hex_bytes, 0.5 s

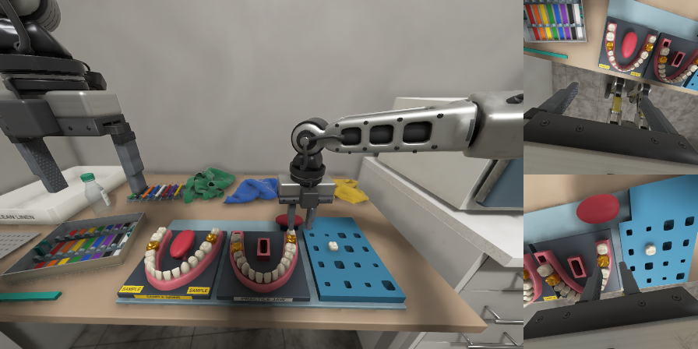R 90 284 321, -1 100 1, 100 1 3, 31. L -241 121 223, 0 100 0, 100 0 -1, 110. Base. Camera 394, 0 43 90, 100 0 0

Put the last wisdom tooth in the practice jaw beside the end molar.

7D8BEB9B97FE7FA88DB84800800800800800800000800800800
